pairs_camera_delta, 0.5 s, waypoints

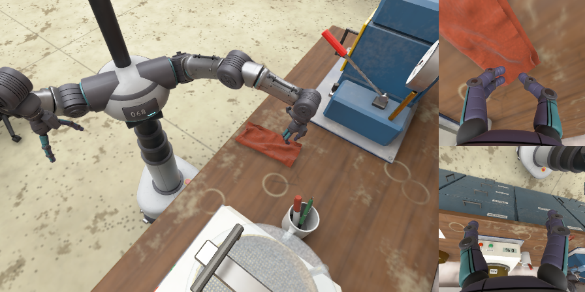R -379 -9 614, 16 59 79, 34 -79 52, 83, tips 0 -50 96, 8 49 97, -8 49 97. L 238 -22 817, 0 54 84, 96 -23 15, 16, tips 0 14 96, 8 -13 97, -8 -13 97. Camera 738, 1 -55 -84

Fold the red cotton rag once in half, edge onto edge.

R: position x=+0 y=+0 z=+0 | L: position x=+2 y=+38 z=+36 rotation rx=+0.3 ry=-5.2 rz=-9.6 grip=+1 middle middle_x=+0 middle_y=+0 middle_z=+0
